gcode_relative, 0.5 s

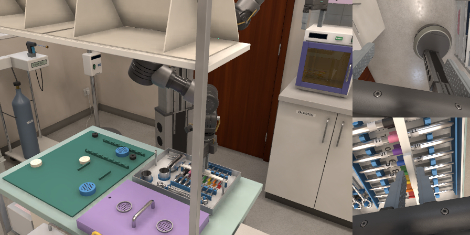R 527 -295 62, 1 0 -100, -41 91 0, 18. L 400 412 510, 0 0 -100, 0 -100 0, 110. Base. Camera 1314 -957 760, -75 50 -43, 55 83 1

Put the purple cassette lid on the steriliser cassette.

T1 G91 G1 X19.5 Y-67.3 Z60.6 A0.1 B0.2 C20.1 S22.7
